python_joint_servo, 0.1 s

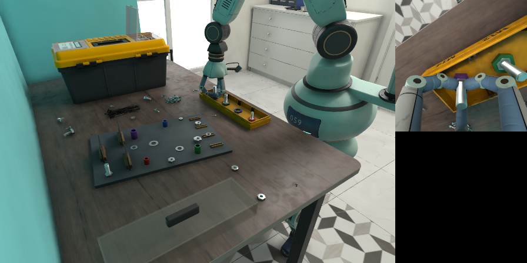R joints 45 21 127 22 24 -95, 248 -271 13, 3 0 -100, 87 50 2, 9, tips 0 -13 130, 11 7 130, -9 6 130. Torso joints 161. Base. Camera 835 505 453, -46 -71 -53, -83 55 -1
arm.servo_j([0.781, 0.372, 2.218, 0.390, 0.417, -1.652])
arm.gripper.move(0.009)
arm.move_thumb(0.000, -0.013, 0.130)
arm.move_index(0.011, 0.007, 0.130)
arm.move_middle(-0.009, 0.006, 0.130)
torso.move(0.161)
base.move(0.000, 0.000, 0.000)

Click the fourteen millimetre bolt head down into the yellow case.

arm.servo_j([0.776, 0.417, 2.208, 0.414, 0.395, -1.675])
arm.gripper.move(0.000)
arm.move_thumb(0.000, -0.010, 0.130)
arm.move_index(0.006, 0.004, 0.129)
arm.move_middle(-0.005, 0.003, 0.129)
